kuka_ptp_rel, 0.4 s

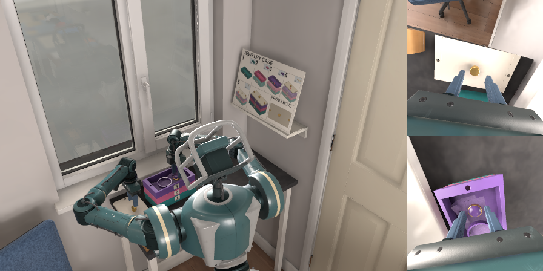R joints 94 12 -89 66 -87 92 132, 550 -39 117, 0 1 -100, -98 -21 0, 42. L joints 86 43 -85 93 87 -93 -30, 497 207 75, 0 1 -100, 99 16 0, 46. Torso joints 253. Base. Camera -859 457 1240, 78 -36 -52, -43 -90 -2

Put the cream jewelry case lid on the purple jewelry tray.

R: PTP_REL {A1 2.16, A2 2.08, A3 1.80, A4 -0.16, A5 1.88, A6 2.25, A7 -1.89}
R: GRIP(55.9)
L: PTP_REL {A1 -1.65, A2 0.14, A3 -0.55, A4 0.09, A5 -1.29, A6 1.59, A7 -0.04}
